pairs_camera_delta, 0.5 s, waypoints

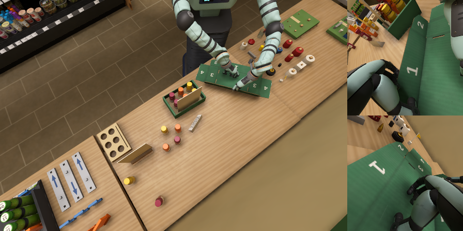R 388 -274 1078, 6 32 94, 90 39 -20, 28, tips 13 11 90, 13 67 91, 5 37 62. L 417 -177 993, 20 24 95, 84 -54 -4, 30, tips 13 -11 90, 12 -72 92, 5 -36 62. Base. Camera 956, -6 -32 -95

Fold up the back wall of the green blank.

R: position x=+0 y=+3 z=+12 rotation rx=+0.2 ry=-0.2 rz=+0.0 grip=+3 thumb thumb_x=+4 thumb_y=-3 thumb_z=+0 index index_x=+0 index_y=+0 index_z=+2 middle middle_x=+0 middle_y=+0 middle_z=+1 | L: position x=+34 y=-33 z=+17 rotation rx=-3.2 ry=-4.9 rz=+9.9 grip=-4 thumb thumb_x=+0 thumb_y=+0 thumb_z=+0 index index_x=+1 index_y=+9 index_z=-2 middle middle_x=+0 middle_y=+0 middle_z=+0 | base forward=+0 left=+0 turn_left=+0.0
